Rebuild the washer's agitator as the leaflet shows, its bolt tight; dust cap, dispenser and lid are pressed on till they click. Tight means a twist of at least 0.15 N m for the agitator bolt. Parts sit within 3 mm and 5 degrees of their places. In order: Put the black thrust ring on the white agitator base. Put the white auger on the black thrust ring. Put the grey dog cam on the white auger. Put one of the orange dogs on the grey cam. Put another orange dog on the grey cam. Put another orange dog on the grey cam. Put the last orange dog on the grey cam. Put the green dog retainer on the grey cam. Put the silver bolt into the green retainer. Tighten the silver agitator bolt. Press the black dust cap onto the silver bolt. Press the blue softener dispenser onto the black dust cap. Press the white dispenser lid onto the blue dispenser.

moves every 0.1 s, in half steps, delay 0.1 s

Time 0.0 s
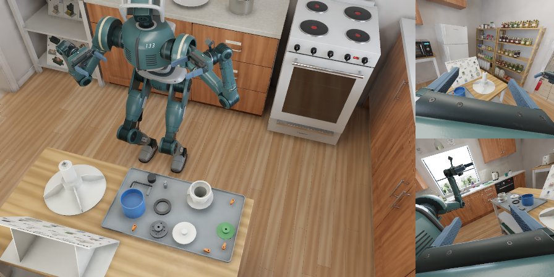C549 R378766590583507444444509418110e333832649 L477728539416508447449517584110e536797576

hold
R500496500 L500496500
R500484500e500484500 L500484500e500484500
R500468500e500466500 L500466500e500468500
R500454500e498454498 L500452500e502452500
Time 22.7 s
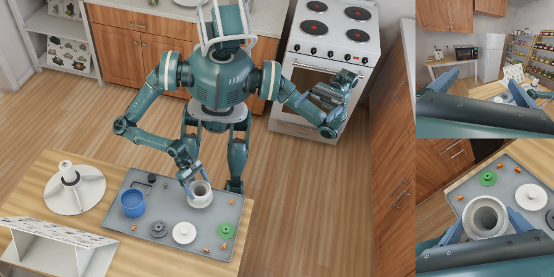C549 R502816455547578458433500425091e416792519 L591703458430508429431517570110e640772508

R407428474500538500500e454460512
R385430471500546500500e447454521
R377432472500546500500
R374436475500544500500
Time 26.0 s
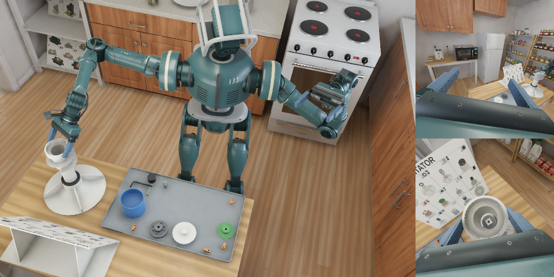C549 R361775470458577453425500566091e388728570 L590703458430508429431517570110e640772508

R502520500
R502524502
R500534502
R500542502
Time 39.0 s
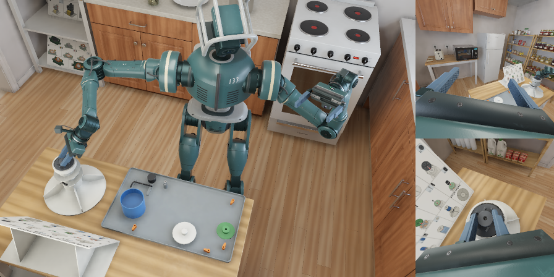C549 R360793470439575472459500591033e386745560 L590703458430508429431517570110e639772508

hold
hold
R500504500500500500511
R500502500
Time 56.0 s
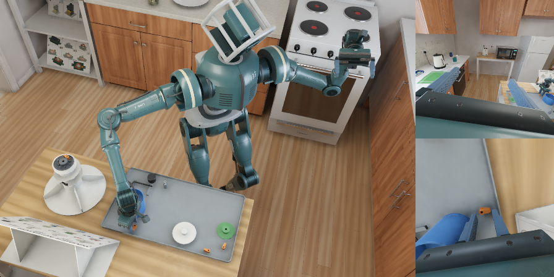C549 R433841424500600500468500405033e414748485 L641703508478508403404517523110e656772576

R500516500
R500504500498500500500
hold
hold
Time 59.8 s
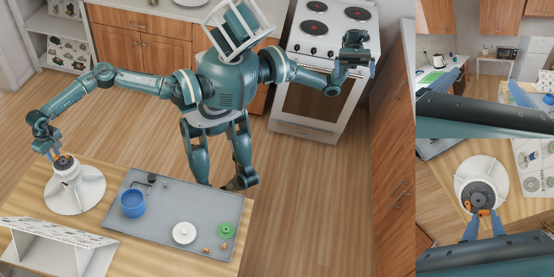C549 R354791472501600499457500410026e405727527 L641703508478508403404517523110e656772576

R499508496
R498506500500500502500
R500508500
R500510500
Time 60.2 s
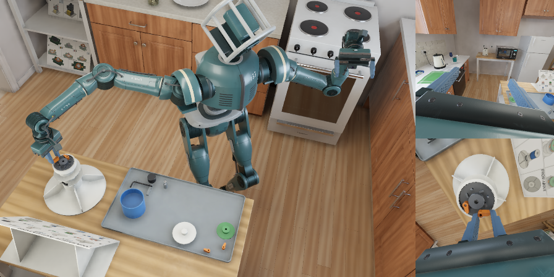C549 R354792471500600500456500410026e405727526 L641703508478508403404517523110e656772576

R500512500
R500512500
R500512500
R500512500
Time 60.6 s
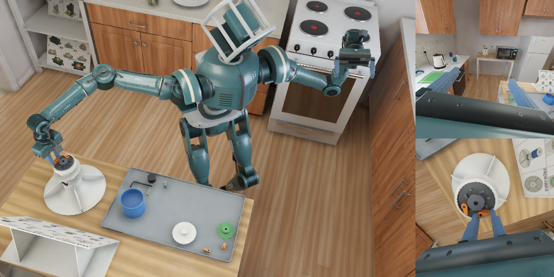C549 R354795471500600500456500410026e404728526 L641703508478508403404517523110e656772576

R500512500
hold
R500500500
hold
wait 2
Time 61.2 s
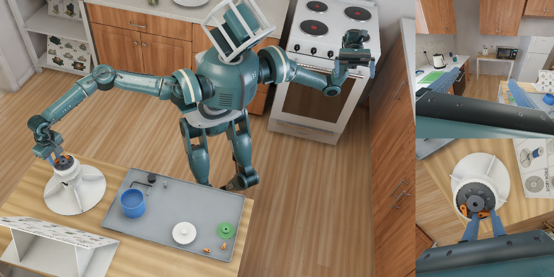C549 R354796471500600500457500410026e404728526 L641703508478508403404517523110e656772576

hold
hold
R500500500500500500510
hold
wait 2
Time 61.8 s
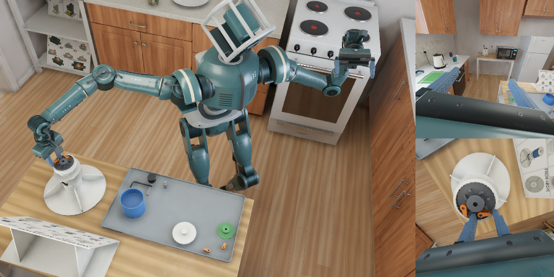C549 R354796471500600500457500410036e404728526 L641703508478508403404517523110e656772576

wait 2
R502496500
R506476497
R515454490500496500500
R549456468500476500500
R584476445500454498500
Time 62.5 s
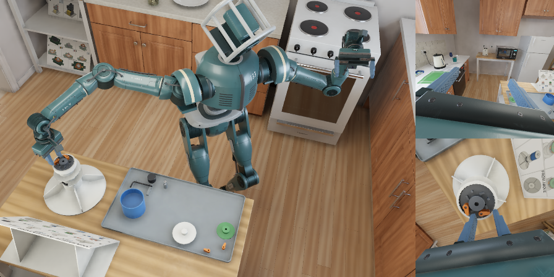C549 R356790470500600500459500409036e405725527 L641703508478508403404517523110e656772576

R608498430500444498500
R614512428500444498500
R616522431500448498500e497510477
R618528433500452498500e496518469
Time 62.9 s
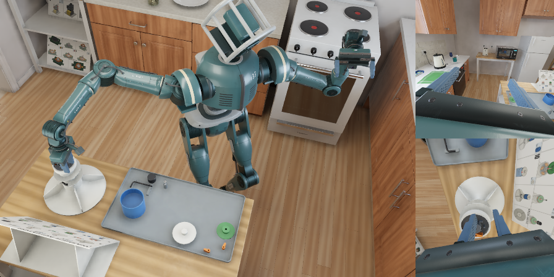C549 R379789456500600500497500400036e405724524 L641703508478508403404517523110e656772576

R618532433500456498500
R617534437500460500500
R617538439500462498500
R617538441500462498500
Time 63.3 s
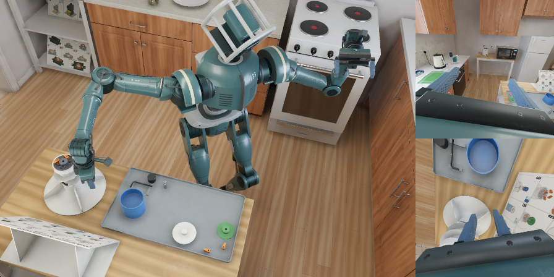C549 R403796442500600500528500404036e405728514 L641703508478508403404517523110e656772576

R619538441498462498500
R620540445500464500500
R620542447500464500500
R620544447500464498500
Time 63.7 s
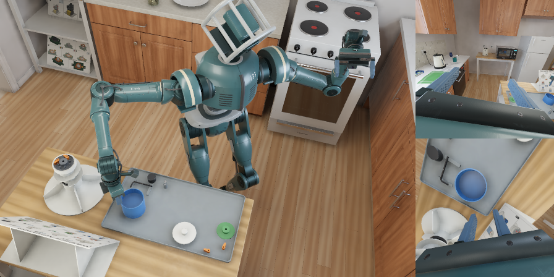C549 R428804430500600501553501415036e408736498 L641703508478508403404517523110e656772576

R620544449500464498500
R619544451498464500500
R623544454498464500500
R621544455500464500500e561556419
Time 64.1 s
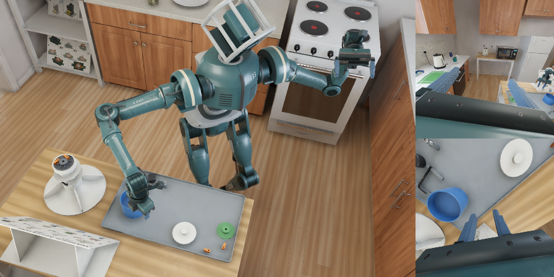C549 R454813420500600500574500432036e416749481 L641703508478508403404517523110e656772576

R623544456500462498500
R623544458498460500500
R622546462500460500500
R622546462500458500500
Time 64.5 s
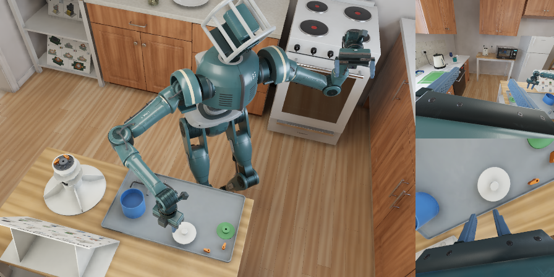C549 R479823411500600501590500455036e433760465 L641703508478508403404517523110e656772576

R622544464498460498500
R617544467498462500500
R598536473498476500500
R575528480
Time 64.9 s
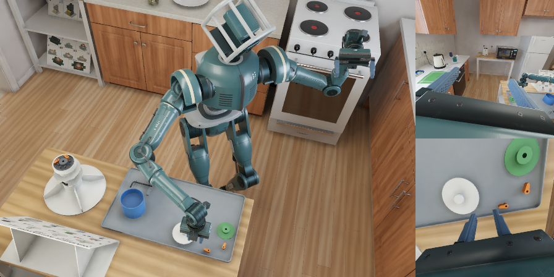C549 R505832403500600501598500482036e454767455 L641703508478508403404517523110e656772576

R542516489
R515506496
hold
R498500500500500500500
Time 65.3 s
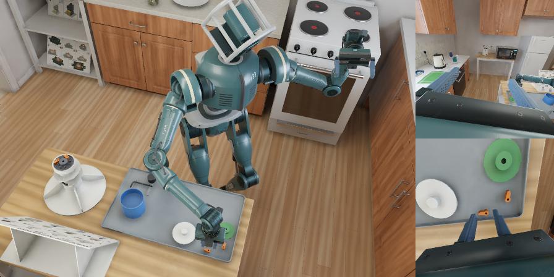C549 R512834401500600500599500483036e460769454 L641703508478508403404517523110e656772576

R500502500
R496510497
R492520497
R492526497500502500500
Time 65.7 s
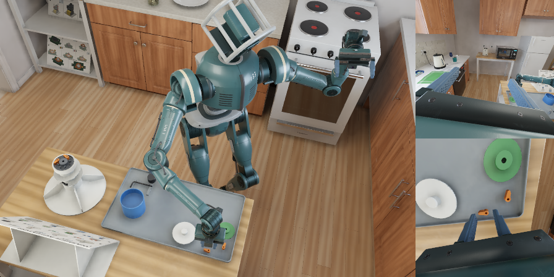C549 R512836401500600500599500483036e460769454 L641703508478508403404517523110e656772576

R494528497
R494528499
R498526500
R500516500
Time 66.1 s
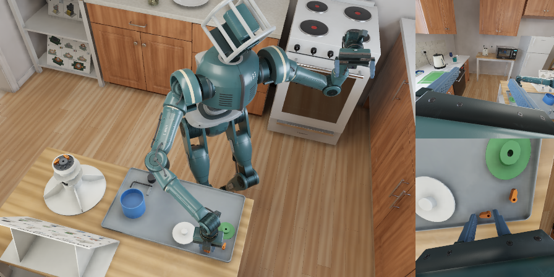C549 R511841400500600500598500482036e461772454 L641703508478508403404517523110e656772576

hold
hold
R500500500
hold
R500500500500500500484
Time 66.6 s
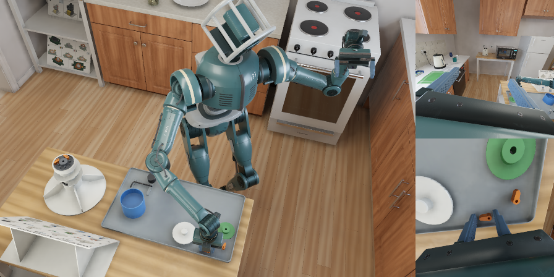C549 R511843400500600500598500482036e461772455 L641703508478508403404517523110e656772576

hold
hold
hold
R496490501
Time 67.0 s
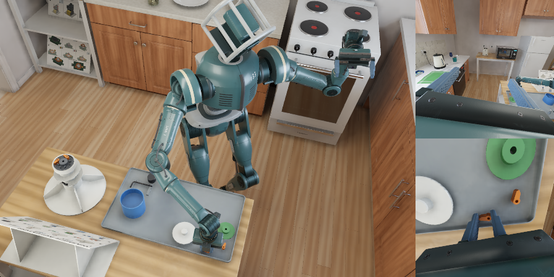C549 R511843400500600500598500482026e461772455 L641703508478508403404517523110e656772576

R487466504
R466446516500514500500
R433442534500538500500
R405446546500554500500
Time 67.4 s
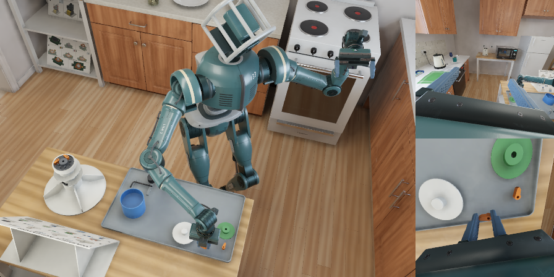C549 R503834404500600500596500471026e451768457 L641703508478508403404517523110e656772576

R390448552500558500500
R388448554502554500500
R388446556502550500500
R386448556502546500500
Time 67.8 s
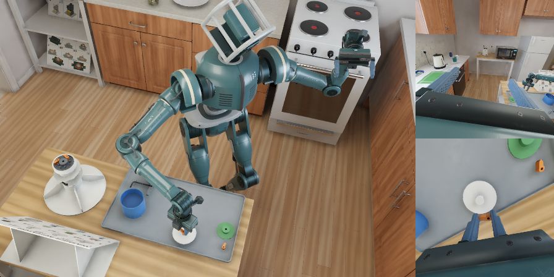C549 R480823415500600499577499436026e428758469 L641703508478508403404517523110e656772576

R386450556502544500500
R386450556502542500500
R386450556502542500500
R384452555500540500500
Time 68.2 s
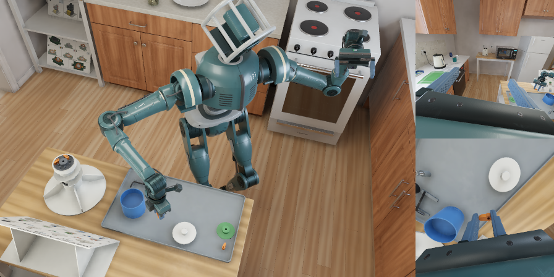C549 R457812427500600500554500416026e413744487 L641703508478508403404517523110e656772576

R384454555500540500500
R383454557502538500500e471434595
R385454557502538500500e479448594
R384456555500538500500
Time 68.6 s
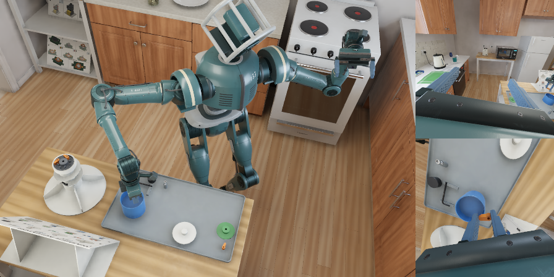C549 R432803439500600500529500404026e406730507 L641703508478508403404517523110e656772576

R384458555500540500500
R384460555500540500500
R383462557502542502500
R382464557502542502500e506480561
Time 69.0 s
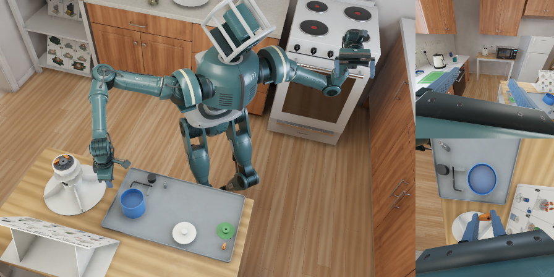C549 R408794451501600500499500400026e406722524 L641703508478508403404517523110e656772576

R381468559500544500500e505488551
R382472557500546500500e505492541
R383478557500548502500e504494529
R396486551500538502500
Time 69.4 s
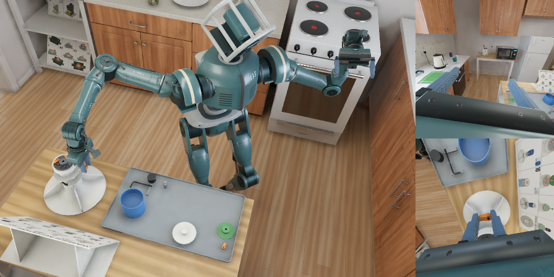C549 R383788463501600499466500406026e407720533 L641703508478508403404517523110e656772576

R414494543500520502500
R442504529
R472516514502502500500
R494520503
